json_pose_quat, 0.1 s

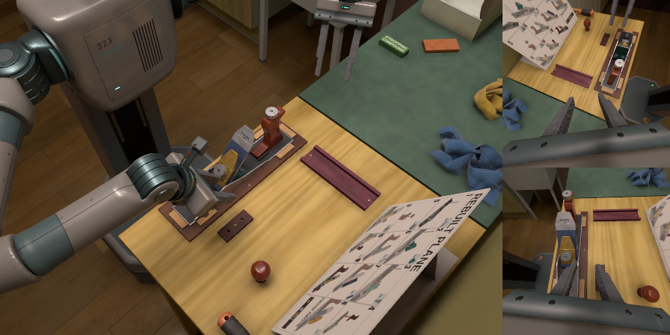R 483 -54 113, -4 55 -83, 99 -11 -12, 46. L 471 324 192, 25 -44 -86, -87 -50 0, 58. Base. Camera 906 -346 959, -41 37 -83, 70 71 -3
{"right": {"position": [0.483, -0.054, 0.113], "rotation": [0.234, -0.724, -0.625, -0.173], "gripper": 0.046}, "left": {"position": [0.471, 0.324, 0.192], "rotation": [0.131, 0.835, -0.484, 0.225], "gripper": 0.058}, "base": [0.000, 0.000, 0.000]}

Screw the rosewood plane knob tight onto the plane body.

{"right": {"position": [0.529, -0.068, 0.104], "rotation": [0.170, -0.702, -0.679, -0.128], "gripper": 0.049}, "left": {"position": [0.471, 0.323, 0.193]}}
